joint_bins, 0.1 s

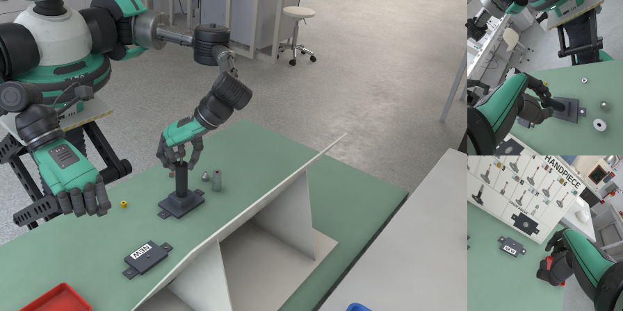R joints 100 70 -82 118 -112 70 -128, 530 -236 152, 3 7 -100, 100 0 3, 11, tips 17 28 106, 18 65 108, 7 43 74, -10 41 66, -21 39 59. L joints 99 16 -86 62 125 -98 -95, 500 12 115, 1 -1 -100, 81 59 0, 21, tips 15 -27 124, 24 -62 125, 6 -64 125, -10 -43 56, -22 -42 51. Torso joints 220. Base. Camera 1065 -528 656, -51 66 -55, 76 64 6

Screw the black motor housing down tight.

128 127 128 128 127 129 129 30 128 128 128 128 128 128 128 128 128 128 128 128 128 128 128 128 135 128 136 131 136 139 59 128 130 128 128 127 128 128 127 128 128 128 128 128 128 128 128 128 128 128
